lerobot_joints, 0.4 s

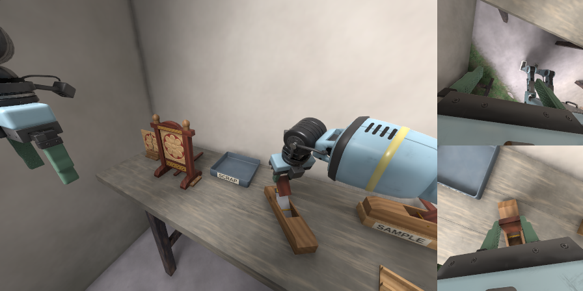R joints 133 10 -98 68 -96 73 31, 679 -24 134, 40 6 -92, 45 -88 13, 41. L joints 55 127 1 119 133 -94 23, 317 417 297, 0 0 -100, 0 -100 0, 110. Torso joints 332. Base. Camera 223 34 462, 83 33 -45, 37 -93 0
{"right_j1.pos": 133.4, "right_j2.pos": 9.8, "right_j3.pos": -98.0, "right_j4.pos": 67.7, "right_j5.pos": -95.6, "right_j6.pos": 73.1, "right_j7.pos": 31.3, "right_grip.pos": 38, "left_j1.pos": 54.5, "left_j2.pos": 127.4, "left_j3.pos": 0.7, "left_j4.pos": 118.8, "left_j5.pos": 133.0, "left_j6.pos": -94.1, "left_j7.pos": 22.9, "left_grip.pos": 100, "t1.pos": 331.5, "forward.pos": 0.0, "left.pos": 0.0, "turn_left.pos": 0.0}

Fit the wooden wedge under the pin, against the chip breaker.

{"right_j1.pos": 131.9, "right_j2.pos": 9.3, "right_j3.pos": -98.7, "right_j4.pos": 67.0, "right_j5.pos": -96.4, "right_j6.pos": 72.4, "right_j7.pos": 31.5, "right_grip.pos": 29, "left_j1.pos": 54.6, "left_j2.pos": 127.4, "left_j3.pos": 0.7, "left_j4.pos": 118.8, "left_j5.pos": 133.0, "left_j6.pos": -94.1, "left_j7.pos": 23.0, "left_grip.pos": 100, "t1.pos": 331.5, "forward.pos": 0.0, "left.pos": 0.0, "turn_left.pos": 0.0}
